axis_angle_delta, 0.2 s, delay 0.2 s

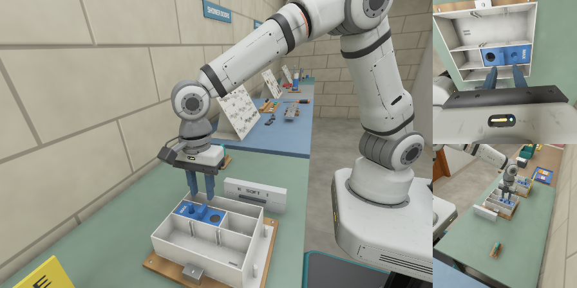R 492 343 122, 0 0 -100, 100 1 0, 34. Camera 276 670 424, 41 -81 -42, -90 -42 -8

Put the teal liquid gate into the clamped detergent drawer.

position: 2.4 -8.6 1.1; rotation: -0.94 0.08 -0.33 0.1
